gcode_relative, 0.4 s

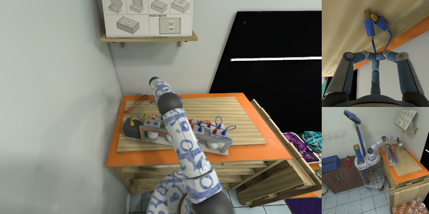R 761 80 924, 40 -27 -88, 91 23 34, 0, tips 0 -6 135, 7 5 136, -6 4 136. Base. Head -3 46. Camera 21 147 1597, 70 -4 -72, -5 -100 0

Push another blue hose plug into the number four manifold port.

G91 G1 X-50.5 Y23.3 Z-4.2 A8.4 B0.4 C-29.8 S0.0
